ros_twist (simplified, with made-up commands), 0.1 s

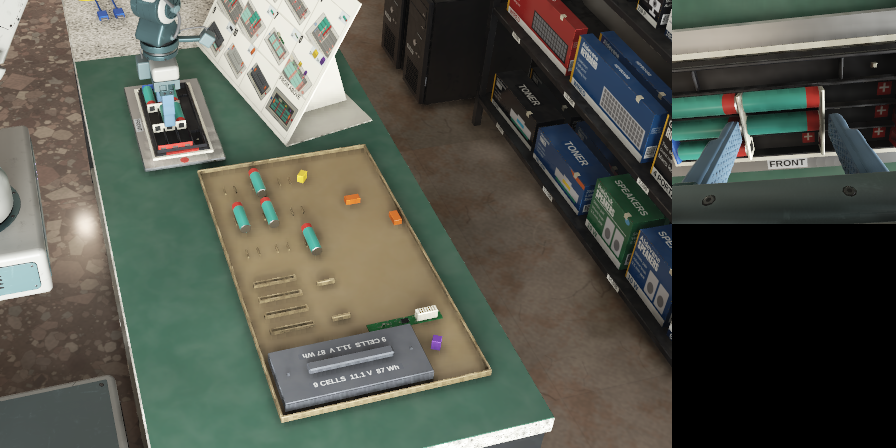R 422 269 43, 0 1 -100, -1 -100 -1, 75. Base. Camera 219 -1300 1105, 25 71 -65, 95 -30 4

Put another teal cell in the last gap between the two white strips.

twist: {linear: {x: 0.016, y: -0.038, z: 0.071}, angular: {x: 0.00, y: 0.00, z: 0.00}}
gripper: {position: 0.075}
cmd_vel: {linear: {x: 0.000, y: 0.000}, angular: {z: 0.00}}
